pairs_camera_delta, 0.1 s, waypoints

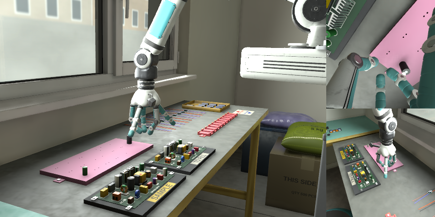R -62 77 1179, -2 98 18, -77 -13 62, 23, tips 0 -20 147, 111 -36 131, 11 16 146, -12 16 146, -112 -36 130. Camera 348, 3 -98 -18

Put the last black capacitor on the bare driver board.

position x=-43 y=+0 z=+2 rotation rx=+0.2 ry=-10.4 rz=-1.3 thumb thumb_x=+0 thumb_y=+0 thumb_z=+0 index index_x=+1 index_y=+0 index_z=-1 middle middle_x=+0 middle_y=+1 middle_z=+0 ring ring_x=-1 ring_y=+0 ring_z=+0 little little_x=+0 little_y=+0 little_z=+0
